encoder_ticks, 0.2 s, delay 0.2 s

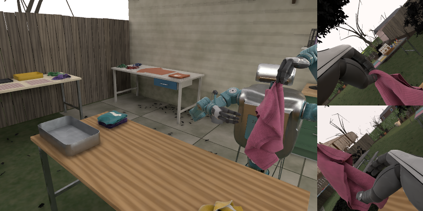R joints 69 33 -35 98 97 -44 62, 566 -36 1186, -22 97 -6, 98 22 0, 56, tips 15 11 124, 22 82 125, 4 83 125. L joints 122 22 -45 84 52 -91 34, 582 118 1394, 56 -14 -82, -79 20 -57, 0, tips 15 -41 122, 21 -56 125, 4 -55 124. Torso joints 246. Base. Camera 1528 270 1576, -72 -61 -34, -65 76 2
2838,2422,1645,3159,3151,1545,2753,56,15,11,124,22,82,125,4,83,125,3432,2303,1535,2998,2645,1013,2439,0,15,-41,122,21,-56,125,4,-55,124,246,0,0,2048

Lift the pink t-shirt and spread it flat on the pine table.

2860,2320,1652,3074,3183,1573,2728,48,15,17,124,22,78,125,4,79,125,3432,2303,1536,2999,2645,1013,2439,0,16,-49,120,21,-49,122,4,-54,124,246,0,0,2048
